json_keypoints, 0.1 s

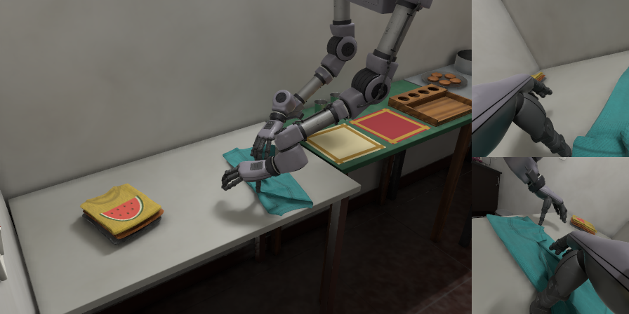R 365 -5 838, 5 28 -96, 86 48 18, 96, tips 15 -12 123, 26 105 124, 5 106 126, -16 106 122, -40 103 103. L 541 149 856, 24 -31 -92, -87 34 -34, 96, tips 15 13 123, 25 -101 126, 5 -106 125, -16 -106 122, -40 -102 103. Base. Camera 926 1294 1703, -26 -81 -52, -95 32 -2
{"right": {"points": [359.3, -38.7, 952.8, 315.1, -32.8, 827.2, 414.4, 23.2, 848.4], "thumb": [15.3, -12.1, 123.0], "index": [25.9, 105.2, 124.5], "middle": [5.0, 106.2, 125.6], "ring": [-16.1, 106.2, 121.6], "little": [-39.8, 102.5, 102.9]}, "left": {"points": [512.1, 186.7, 966.0, 490.1, 169.0, 835.8, 591.5, 129.3, 875.7], "thumb": [15.0, 12.6, 122.9], "index": [25.5, -101.4, 125.7], "middle": [5.0, -106.1, 125.0], "ring": [-16.1, -106.3, 122.0], "little": [-39.6, -101.6, 103.4]}, "base": [0.0, 0.0, 0.000]}

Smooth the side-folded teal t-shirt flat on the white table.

{"right": {"points": [359.0, -38.9, 952.7, 314.8, -33.0, 827.2, 414.1, 23.1, 848.4], "thumb": [15.3, -12.2, 123.4], "index": [25.8, 105.3, 124.7], "middle": [5.0, 106.3, 125.5], "ring": [-15.7, 106.0, 121.2], "little": [-40.1, 102.6, 102.9]}, "left": {"points": [505.2, 183.1, 971.0, 483.2, 165.4, 840.8, 584.6, 125.7, 880.7], "thumb": [15.6, 12.9, 122.5], "index": [25.7, -105.7, 124.0], "ring": [-15.8, -106.6, 122.0], "little": [-39.3, -101.8, 103.3]}, "base": [-0.2, 0.1, 0.000]}
